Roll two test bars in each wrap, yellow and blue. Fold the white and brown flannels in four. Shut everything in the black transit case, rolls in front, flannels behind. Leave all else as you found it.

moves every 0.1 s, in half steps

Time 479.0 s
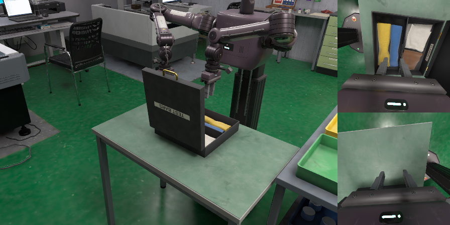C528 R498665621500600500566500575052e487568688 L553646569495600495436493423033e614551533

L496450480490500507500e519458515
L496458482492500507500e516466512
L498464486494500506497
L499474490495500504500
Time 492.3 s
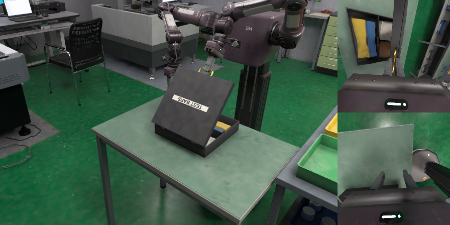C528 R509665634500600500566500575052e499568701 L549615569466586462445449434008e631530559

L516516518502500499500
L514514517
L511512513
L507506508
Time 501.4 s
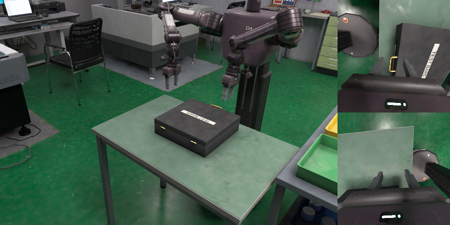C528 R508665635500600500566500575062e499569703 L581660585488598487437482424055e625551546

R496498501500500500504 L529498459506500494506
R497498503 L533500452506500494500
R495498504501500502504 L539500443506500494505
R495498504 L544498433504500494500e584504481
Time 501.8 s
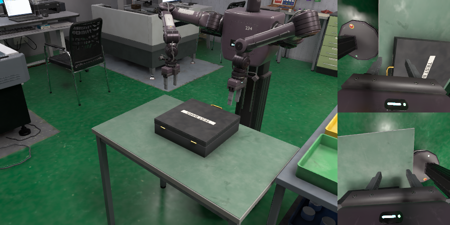C528 R506665635500600500566500575070e499569703 L588660574493599492436489424066e640553540

R495498504500500500503 L548498428504500494504e590510486
R495498504 L549500425505500496500e594528486
R495498504500500500503 L551500423505500496504e595542488
R495498504 L553500422504500494500e585536496
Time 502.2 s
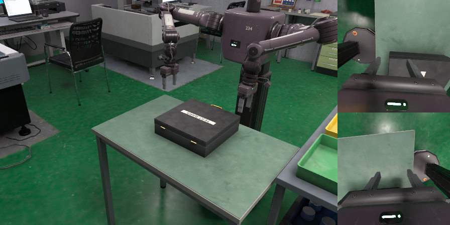C528 R504664636500600500566500575076e499569704 L598660557496600497436495424074e662558537

R495500504 L551500425503500495504e571522505
R495500504 L547498430501500497500e556516509
R497498503500502500504 L542498436503500497500e543512509
R497498503 L539500443
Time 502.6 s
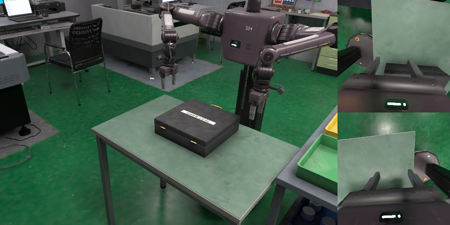C528 R503664636500600500567500574080e499569705 L608660542499600500436499423078e676562539

L533500452501500497500
R499500503 L524498465
L516498478499498498503
L508498491
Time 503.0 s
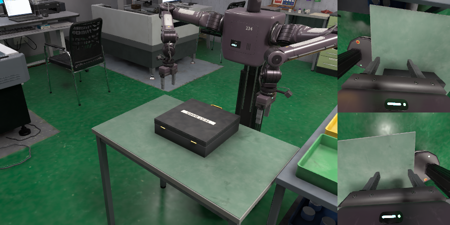C528 R503665636500600500567500574080e499570705 L613660535500600500436500423078e682564540

R501498502 L503498497
hold
hold
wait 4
L499498503
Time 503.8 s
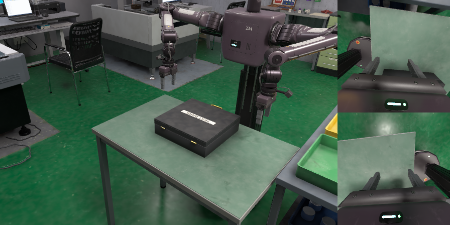C528 R503665636500600500567500574080e499569705 L613660534500600500436500423081e682564541

L497498503
R503500501
hold
hold
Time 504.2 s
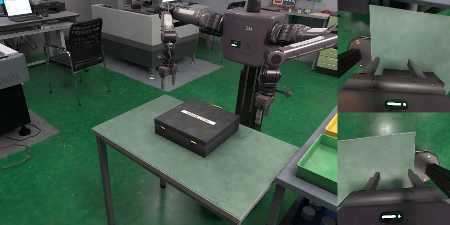C528 R503665636500600500567500574080e499570705 L612660535500600500436500423081e681564540

hold
hold
hold
hold
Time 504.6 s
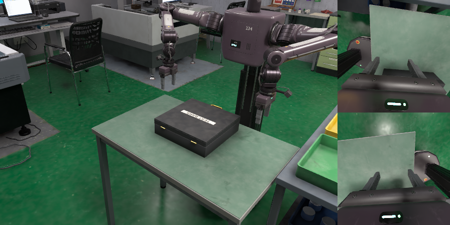C528 R503665636500600500567500574080e499570705 L612660535500600500436500423081e681564540

hold
hold
hold
hold
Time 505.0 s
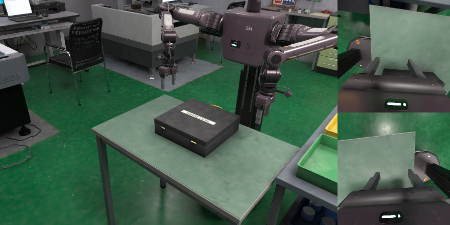C528 R503665636500600500567500574080e499570705 L612660535500600500436500423081e681564540

done
